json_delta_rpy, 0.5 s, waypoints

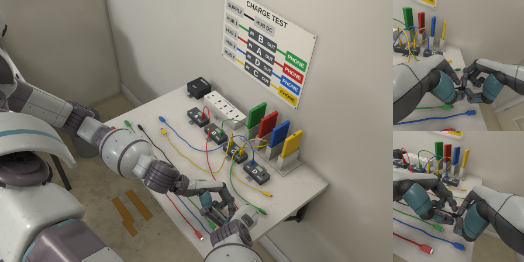R 502 -311 841, -2 35 -94, 100 5 0, 0, tips 24 45 132, 27 71 135, 9 56 79. L 501 -281 857, 4 -75 -66, -99 -10 5, 10, tips 21 -36 153, 23 -79 155, 8 -55 93. Base. Camera 73 -696 1882, 41 55 -73, 80 -60 0

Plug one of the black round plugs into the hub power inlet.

{"right": {"position": {"x": 0.1, "y": 0.6, "z": 0.7}, "thumb": {"thumb_x": 0.7, "thumb_y": 6.3, "thumb_z": -3.4}, "index": {"index_x": 1.4, "index_y": -7.8, "index_z": -4.1}, "middle": {"middle_x": 0.0, "middle_y": 0.0, "middle_z": -0.1}}, "left": {"position": {"x": -0.1, "y": -2.5, "z": -2.5}, "grip": 0.09, "thumb": {"thumb_x": 0.0, "thumb_y": 0.1, "thumb_z": 0.0}, "index": {"index_x": 0.1, "index_y": -0.4, "index_z": 0.1}, "middle": {"middle_x": -0.1, "middle_y": 0.4, "middle_z": 0.1}}, "base": {"forward": 0.0, "left": 0.3, "turn_left": 0.0}}
